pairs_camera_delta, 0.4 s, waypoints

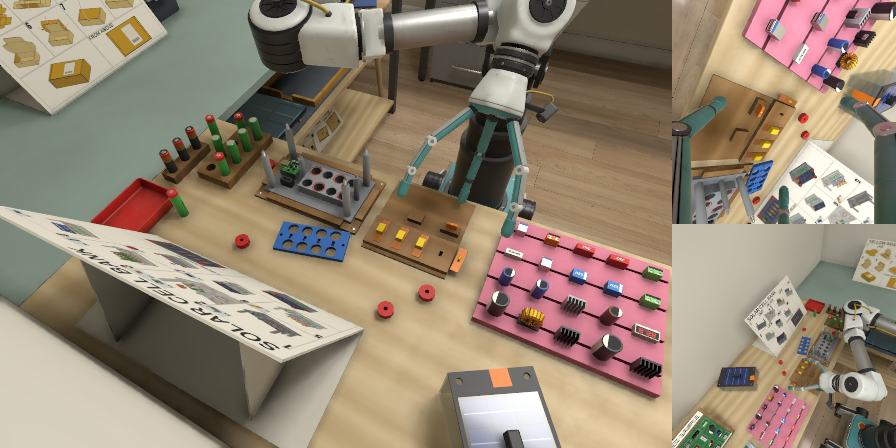R 190 -30 641, -28 91 30, -39 18 -91, 170, tips 0 -92 200, 79 46 200, -79 45 200. Base. Camera 1409, -7 -60 -79

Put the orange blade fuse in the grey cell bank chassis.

position x=+0 y=+5 z=+19 rotation rx=+24.1 ry=+34.1 rz=+2.4 grip=-34 thumb thumb_x=+0 thumb_y=+21 thumb_z=+0 index index_x=-15 index_y=-9 index_z=+0 middle middle_x=+17 middle_y=-9 middle_z=+0 | base forward=+0 left=+0 turn_left=+0.0
